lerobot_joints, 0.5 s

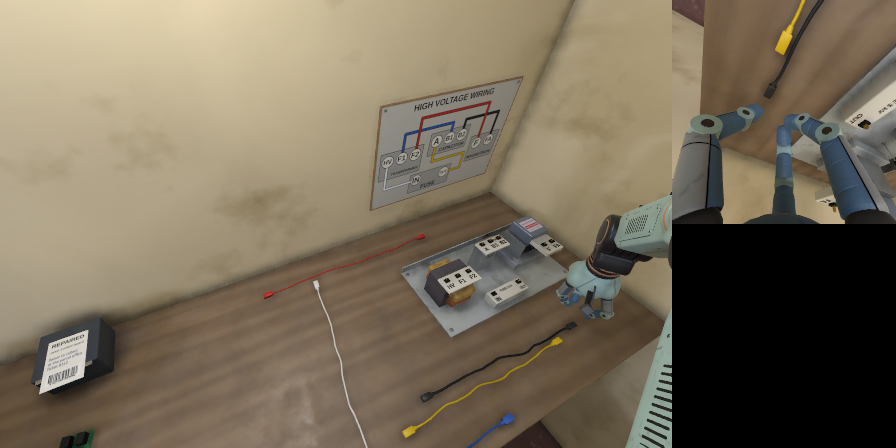R joints 31 44 86 -4 35 -55, 496 -343 82, 9 -17 -98, 89 45 0, 19, tips 0 -36 147, 7 4 147, -7 4 147. Torso joints 289. Base. Head 3 44. Camera 54 214 744, 72 4 -70, 5 -100 0
{"j1.pos": 31.3, "j2.pos": 43.6, "j3.pos": 86.0, "j4.pos": -3.9, "j5.pos": 35.2, "j6.pos": -54.8, "grip.pos": 13, "thumb_x.pos": 0.0, "thumb_y.pos": -35.5, "thumb_z.pos": 146.8, "index_x.pos": 7.4, "index_y.pos": 4.2, "index_z.pos": 146.9, "middle_x.pos": -7.4, "middle_y.pos": 4.2, "middle_z.pos": 147.0, "t1.pos": 288.7, "forward.pos": 0.0, "left.pos": 0.0, "turn_left.pos": 0.0, "pan.pos": 3.1, "tilt.pos": 44.1}

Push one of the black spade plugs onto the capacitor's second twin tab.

{"j1.pos": 31.1, "j2.pos": 46.9, "j3.pos": 84.7, "j4.pos": -5.4, "j5.pos": 32.5, "j6.pos": -50.9, "grip.pos": 13, "thumb_x.pos": 0.0, "thumb_y.pos": -35.8, "thumb_z.pos": 147.1, "index_x.pos": 6.7, "index_y.pos": 4.0, "index_z.pos": 146.7, "middle_x.pos": -6.7, "middle_y.pos": 4.0, "middle_z.pos": 146.7, "t1.pos": 288.7, "forward.pos": 0.0, "left.pos": 0.0, "turn_left.pos": 0.0, "pan.pos": 3.1, "tilt.pos": 44.2}
